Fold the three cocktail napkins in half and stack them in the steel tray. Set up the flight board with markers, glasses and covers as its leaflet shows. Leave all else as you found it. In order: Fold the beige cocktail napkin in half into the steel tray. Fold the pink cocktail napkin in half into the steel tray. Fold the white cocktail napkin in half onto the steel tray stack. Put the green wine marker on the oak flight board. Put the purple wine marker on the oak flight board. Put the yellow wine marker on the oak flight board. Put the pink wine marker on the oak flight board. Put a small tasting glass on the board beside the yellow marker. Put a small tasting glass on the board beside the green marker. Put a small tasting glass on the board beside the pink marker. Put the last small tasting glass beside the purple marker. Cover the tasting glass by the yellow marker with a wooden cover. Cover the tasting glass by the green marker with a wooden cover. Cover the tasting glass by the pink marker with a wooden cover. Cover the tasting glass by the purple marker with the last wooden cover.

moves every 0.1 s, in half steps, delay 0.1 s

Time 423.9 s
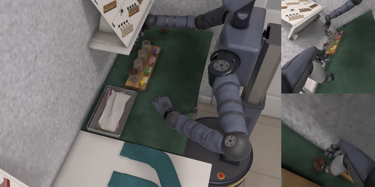C552 R465828608490599503405489529029t515525624i523569626m507569625r490541566l479539559e573793608 L510804461489594533530535411040t515481624i521426625m504426626r487425622l472423610e567732370

hold
R500504500
R500506500
R500510500
R500514500
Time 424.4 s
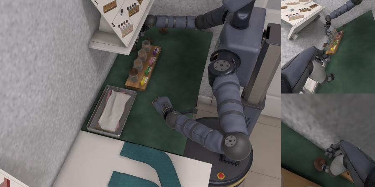C552 R465829608490599503405489529029t515525624i523569626m507569625r490541566l479539559e573793607 L510804461489594533530535411040t515481624i521426625m504426626r487425622l472423610e567732370

R500518500
R500520500
R500518500500502498500
R500516500
